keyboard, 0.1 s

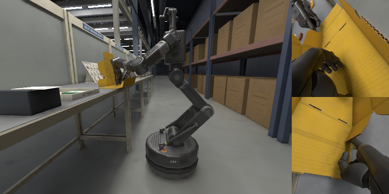R -244 112 1566, 7 99 12, -48 14 -86, 0, tips 31 83 88, 26 143 97, 5 40 64, -10 37 59, -23 37 54. L -262 100 1245, -21 98 5, -13 2 -99, 61, tips 15 -9 124, 21 -85 126, 4 -85 125, -13 -85 121, -28 -87 109. Base. Camera 938, 0 18 98, 100 2 0

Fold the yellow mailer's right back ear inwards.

R> d10 s13 L> z3
